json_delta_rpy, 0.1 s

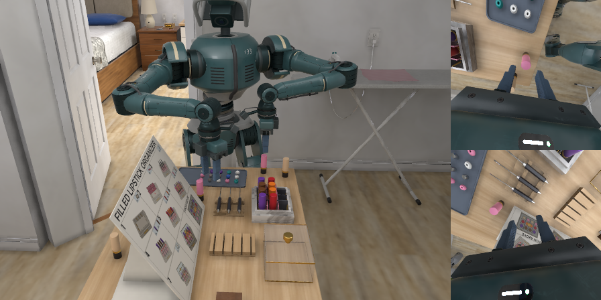R 509 -201 150, 1 0 -100, 91 42 1, 42. L 318 62 115, 0 0 -100, -94 35 0, 42. Base. Camera 1500 -453 736, -86 26 -44, 30 96 -1

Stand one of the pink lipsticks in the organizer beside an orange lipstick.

{}
